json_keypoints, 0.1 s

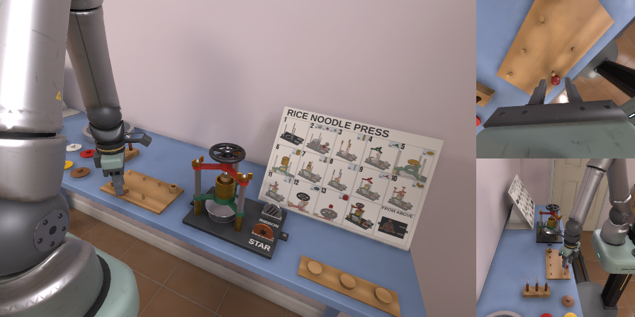R 330 180 39, 0 0 -100, -71 -71 0, 38. Base. Camera -44 -321 490, 80 31 -51, 41 -91 9
{"arm": {"points": [329.9, 180.5, 159.3, 350.3, 200.7, 39.2, 309.5, 160.1, 39.3]}, "base": [0.0, 0.0, 0.000]}

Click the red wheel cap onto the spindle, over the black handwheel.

{"arm": {"points": [329.7, 180.4, 145.3, 350.3, 200.7, 25.3, 309.5, 160.1, 25.2]}, "base": [0.0, 0.2, 0.000]}
